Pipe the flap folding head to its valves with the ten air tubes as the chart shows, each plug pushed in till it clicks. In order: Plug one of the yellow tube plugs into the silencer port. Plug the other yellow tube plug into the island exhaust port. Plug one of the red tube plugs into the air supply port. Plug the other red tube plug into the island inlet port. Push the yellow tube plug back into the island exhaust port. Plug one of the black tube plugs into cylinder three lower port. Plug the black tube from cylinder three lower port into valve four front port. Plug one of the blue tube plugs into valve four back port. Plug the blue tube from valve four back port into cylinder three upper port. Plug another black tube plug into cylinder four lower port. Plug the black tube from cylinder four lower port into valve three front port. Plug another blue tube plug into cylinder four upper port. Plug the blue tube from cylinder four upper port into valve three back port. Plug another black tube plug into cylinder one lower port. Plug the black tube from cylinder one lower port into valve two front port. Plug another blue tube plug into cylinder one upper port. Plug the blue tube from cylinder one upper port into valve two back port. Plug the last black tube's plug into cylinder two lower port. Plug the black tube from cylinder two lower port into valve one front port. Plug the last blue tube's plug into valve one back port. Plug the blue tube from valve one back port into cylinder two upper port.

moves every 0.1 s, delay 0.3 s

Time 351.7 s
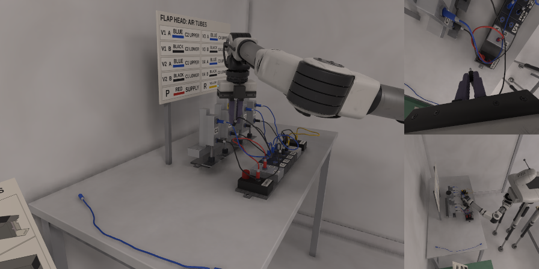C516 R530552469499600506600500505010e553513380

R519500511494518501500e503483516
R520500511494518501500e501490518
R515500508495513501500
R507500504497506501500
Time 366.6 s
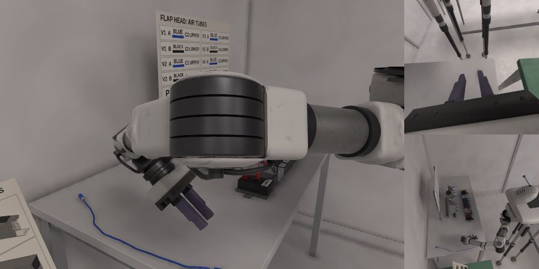C516 R505586379571566474465500406028e505516320

R504511499500500500500
hold
hold
hold
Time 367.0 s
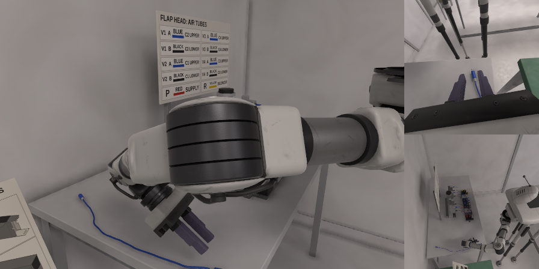C516 R506596375573563473465500406028e504522319

hold
hold
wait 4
R500499500
hold
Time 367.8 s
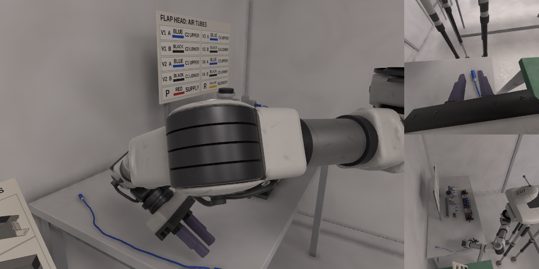C516 R506597375573563473465500406028e504523319

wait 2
R505507498500498500490
R511513496500497500500
R514518494500496500500
R513520495500496500500
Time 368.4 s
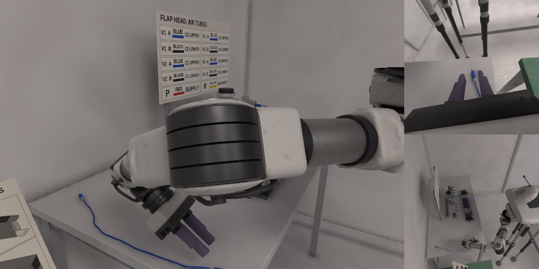C516 R506597375573563473465500406028e505523318

R509519496500497500500
R504515498500498500500
R501511500
R500509500
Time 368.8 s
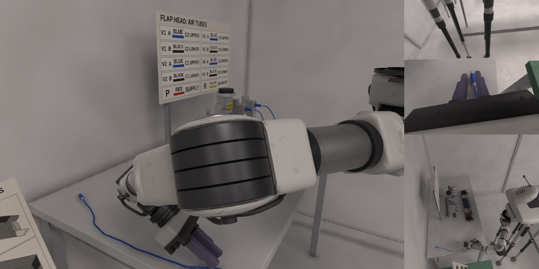C516 R511604373574563477470500405018e506526315

R500505500
hold
hold
R500502500500500501482
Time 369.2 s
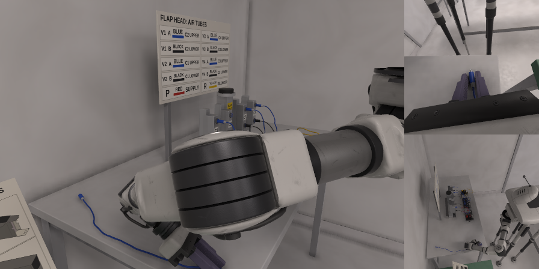C516 R512609372575563478472500404018e506530314

hold
hold
hold
R500502500500500499500
hold
